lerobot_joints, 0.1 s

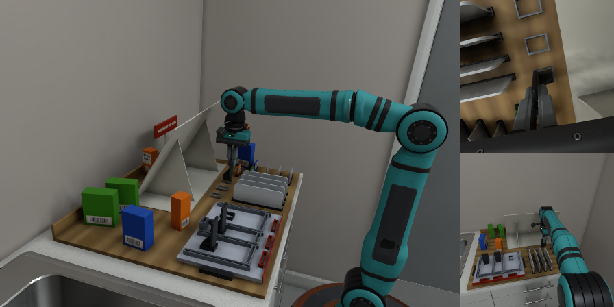R joints 24 -7 103 0 85 83, 539 -208 94, 0 0 -100, 96 -29 0, 5. Base. Camera 560 901 554, -1 -93 -36, -100 -1 6
{"j1.pos": 23.5, "j2.pos": -7.3, "j3.pos": 102.6, "j4.pos": 0.1, "j5.pos": 84.7, "j6.pos": 83.1, "grip.pos": 5, "forward.pos": 0.0, "left.pos": 0.0, "turn_left.pos": 0.0}

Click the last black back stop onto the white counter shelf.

{"j1.pos": 18.5, "j2.pos": -8.0, "j3.pos": 100.7, "j4.pos": 0.1, "j5.pos": 87.4, "j6.pos": 88.0, "grip.pos": 0, "forward.pos": -0.2, "left.pos": -0.1, "turn_left.pos": 0.0}
